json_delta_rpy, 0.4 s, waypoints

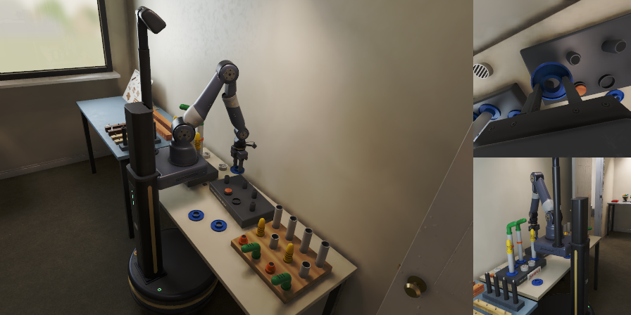R 348 -113 173, -1 1 -100, -10 -99 -1, 43. Base. Camera -613 -1268 1085, 55 67 -49, 80 -60 8

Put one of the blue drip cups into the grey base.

{"arm": {"position": {"x": 13.1, "y": -62.5, "z": -27.6}, "rotation": {"roll": -0.2, "pitch": -0.4, "yaw": -0.1}, "grip": 0.30}}
